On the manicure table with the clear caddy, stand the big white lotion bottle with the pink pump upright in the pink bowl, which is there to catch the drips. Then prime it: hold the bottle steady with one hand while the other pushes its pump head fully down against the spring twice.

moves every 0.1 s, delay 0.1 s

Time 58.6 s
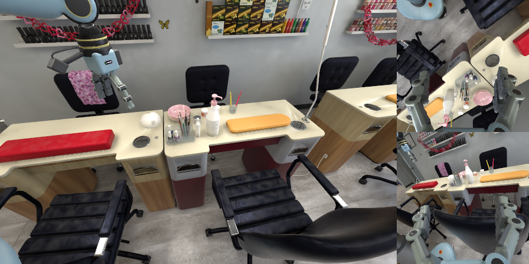C541 R634575259443515580581528552104e602534179 L443557350500600501418500557104e380484303 E535542

hold
E497489
E489464
E480431
E472404
E470396
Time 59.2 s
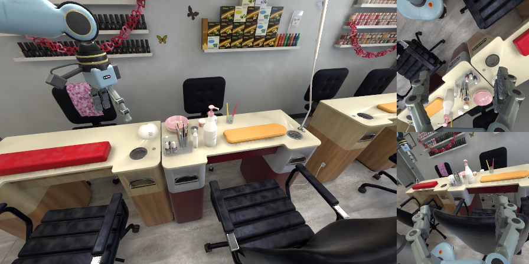C535 R633577261440515579579528555104e604536181 L439559347500600501416500555104e378487297 E533536

E474412
E483444
hold
hold
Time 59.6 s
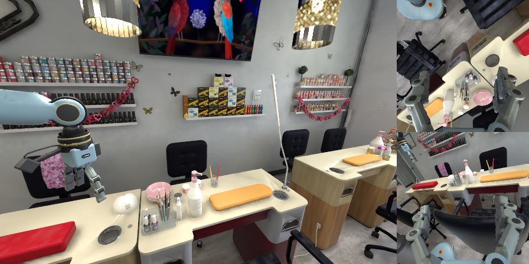C514 R628587273432515571572528563104e608546190 L426569336500600501411500545104e371496281 E527514

hold
hold
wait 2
R497490510501499500460 L499498507502503500460
R494480521501499499460 L499495514504505500460
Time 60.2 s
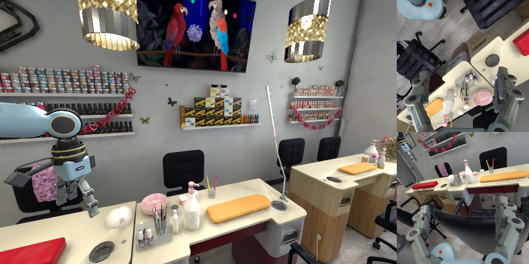C512 R628588275431515571572528564104e609547191 L425570336500600501410500544104e370497279 E526512

R490469533501498499460 L499493523506508499460
R488463538501498499460 L498492527507510499460
R487457541502497499460 L498491530508511500463
R486457540502498498460 L499491530508511501500
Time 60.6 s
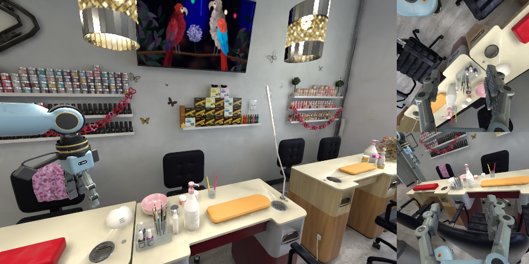C512 R625579284430515569571527566079e608547195 L424568342501600506414498551077e371503279 E526512

R485456538503499498460 L500491529508511501500
R484457538503499498460 L500491529508511501500
R484456537502499498472 L500490530509511502500
R484456538502500498500 L500491530509512502500
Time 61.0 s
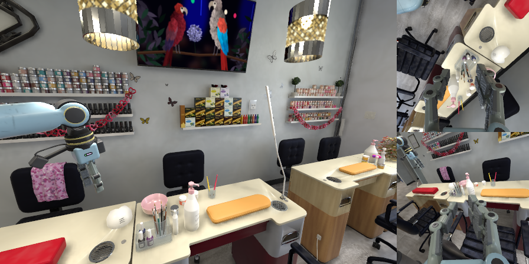C512 R619562300428515568570523568021e607546204 L424564354502599516423491563047e376512281 E526512

R484456537502501498500 L500491531508512502500
R483456537502501498500 L500490531508511502500
R483455536502502498500 L501490531508511503500
R483455536502502498500 L501490531508511503500
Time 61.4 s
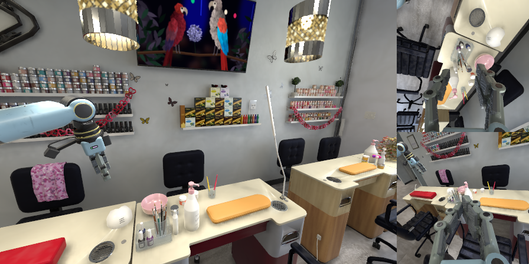C512 R612543317429516568570519569000e605543215 L424560367504596527436482575047e382520284 E526512

R482455535502503499500 L501490532508511503500
R482455535501503499500 L501489532508511504500
R482455535501503498500 L502489532508511504500
R481454534502503498500 L502488532508511504500
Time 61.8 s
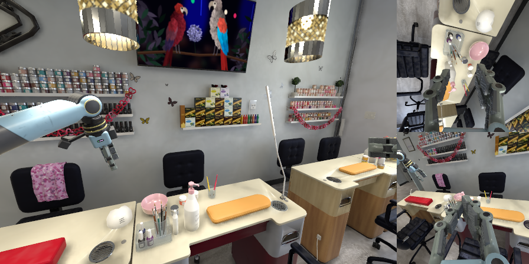C512 R606527330431516571572516567000e602538228 L424556378505594534447473581047e390525290 E526512

R481454533502504498500 L502488533508511504500
R480453532502505498500 L502488533508511504500
R480453531502505498500 L503488532508511505500
R479453531501504498500 L503488532508511505500
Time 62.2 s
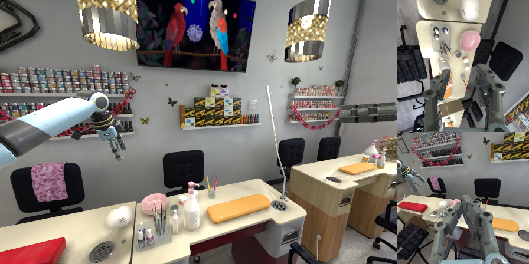C512 R598507346435517574576512564000e597530241 L425552393506590543464461585047e400527296 E526512

R479453531501505498500 L504487532507511505500
R479453531501505497500 L503487532507511506500
R479454530501506498500 L504487532507511506500
R479453530501506498500 L504488532507511506500
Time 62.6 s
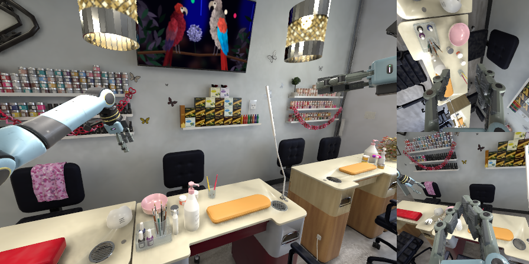C512 R589488359440517578580509559000e591518253 L426547406507586550480452586047e409526304 E526512

R479453529501507498500 L504487532508510506500
R479452529502507498500 L503486532508510506500
R478453529501508498500 L503486531508510506500
R477452528501509498500 L503486529507510506500
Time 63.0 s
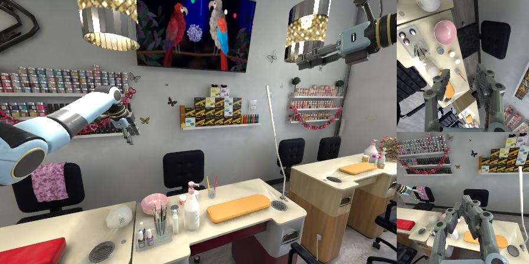C512 R581469371448518583585506552000e584503263 L428542418509582556497444583047e418521311 E526512

R476452526501509498500 L503489523506508505500
R477453523502509498500 L502491516505506504500
R480461518502508498500 L501495508
R484471512502506498500
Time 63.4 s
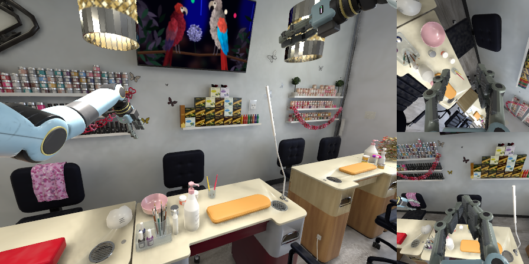C512 R571450382458518589590502543000e576485268 L429538428510579561511438578047e424514316 E526512

R492485505501504499500
hold
R502500500
R501500500500500500500
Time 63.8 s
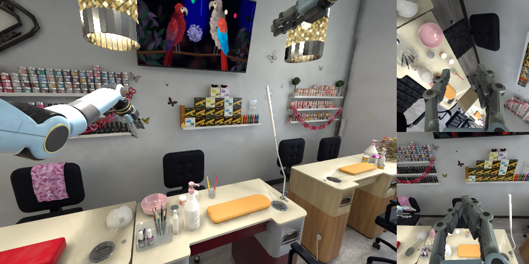C512 R567442385463517591593500537000e573478270 L430538429510578562512437577047e425513316 E526512

hold
hold
hold
hold
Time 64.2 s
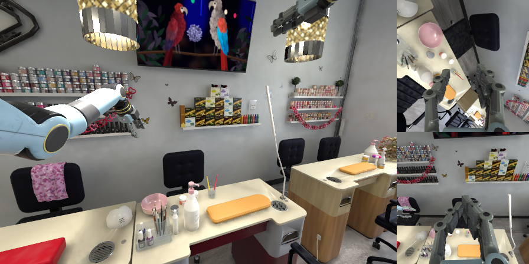C512 R567443386463517591593500537000e573478270 L429538429510578562512437577047e425513316 E526512

L500499498
R500499498
hold
hold
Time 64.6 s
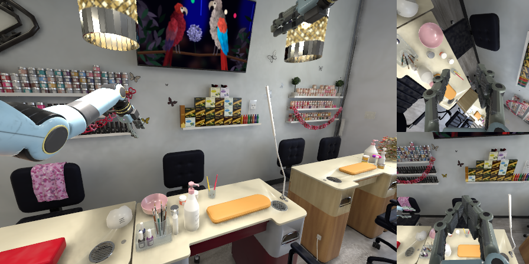C512 R567443385463517591593500537000e573478270 L429538429510578562512437577047e424514316 E526512

hold
hold
R500500500
R500502499 L500502500
R500506499e500506500 L500505499e500507500
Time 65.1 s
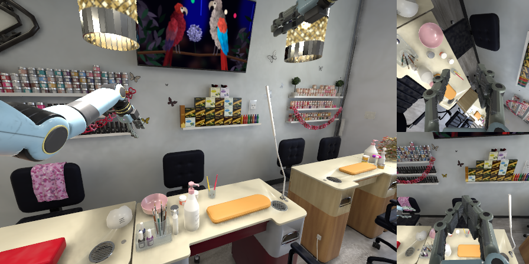C512 R567443385463517591593500537000e573478270 L429538429510578562512437577047e425514316 E526512

R500510499e500511500 L500510499e500512500
R500514500e500514500 L500514499e500516500
R500515499e500516500 L500516500e500517500
R500519499e500520500 L500519500e500521500
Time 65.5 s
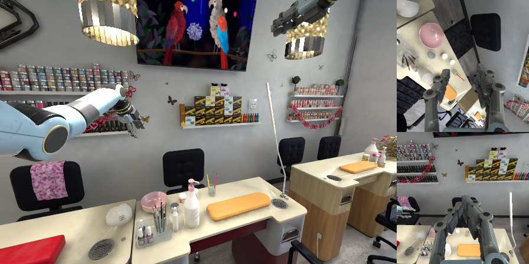C512 R567443385463517591593500537000e573477270 L429538429510578562512437577047e425513316 E526512

R500523499e500524500 L500522499e500524500
R500526499e500526500 L500525499e500526499
R500529499e500529500 L500529499e500527499
R500528499e500529500 L500529500e500526499
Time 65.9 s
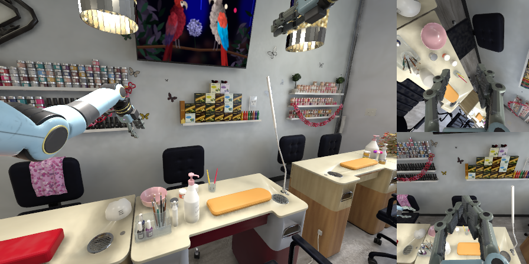C512 R567443385463517591593500537000e573477270 L429538429510578562512437577047e425512316 E526512

R500527499e500527500 L500526500e500525499
R500524499e500525500 L500524499e500525499
R500523499e500524500 L500523499e500525500
R500522499e500523500 L500523499e500525500
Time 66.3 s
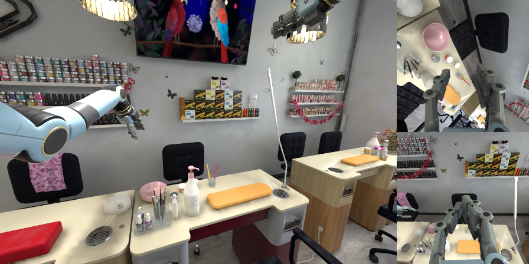C512 R567444385463517591593500537000e573479270 L429539429510578562512437577047e424513316 E526512

R500523499e500523500 L500522499e500525500
R500525499e500526501 L500525499e500526500
R500526499e500526501 L500525500e500526500
R500526500e500526501 L500526500e500526500
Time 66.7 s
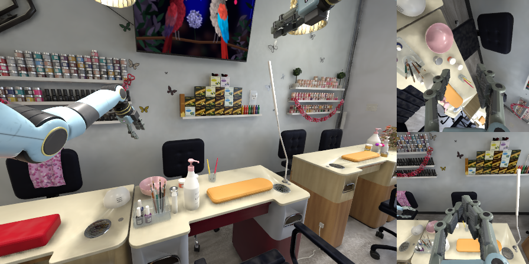C512 R567444385463517591593500537000e573479270 L429539429510578562512437577047e424513316 E526512

R500523500e500524501 L500523500e500525500
R500523499e500524501 L500523499e499525500
R499522499e500524501 L500521499e499524500
R500524499e500525501 L500523499e499525500
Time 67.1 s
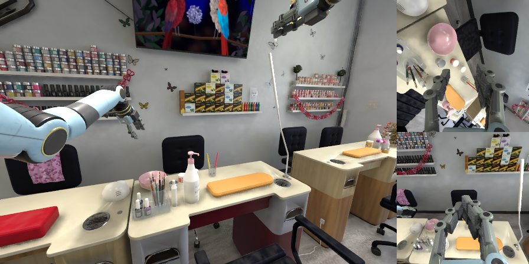C512 R567444385463517591593500537000e573479270 L429539429510578562512437577047e424513316 E526512

R500525499e500526501 L500525500e500526500
R500524499e501526501 L500525500e500526500
R500524500e500525501 L500524499e499526500
R500521499e500523501 L500522499e499525500
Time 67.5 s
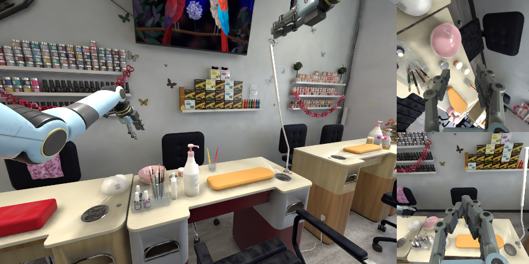C512 R567444385463517591593500537000e573480270 L429539428510578562512437577047e424514316 E526512

R500523499e500525501 L500523499e499525500
R500524499e500526502 L500524500e500525500
R500524500e500525502 L500523499e499525500
R500523500e500525502 L500523499e499525500
